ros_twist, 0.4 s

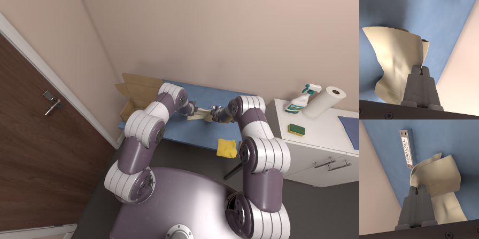R 638 -81 919, 69 13 -71, -72 5 -69, 2. L 641 73 921, 70 -14 -70, 72 6 70, 2. Base. Camera 15 17 1677, 55 14 -82, 24 -97 0

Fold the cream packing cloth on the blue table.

right_twist: {linear: {x: -0.098, y: -0.002, z: -0.047}, angular: {x: -0.06, y: -0.21, z: -0.03}}
right_gripper: {position: 0.005}
left_twist: {linear: {x: -0.097, y: 0.001, z: -0.048}, angular: {x: 0.05, y: -0.20, z: 0.03}}
left_gripper: {position: 0.005}
cmd_vel: {linear: {x: 0.000, y: 0.000}, angular: {z: 0.000}}
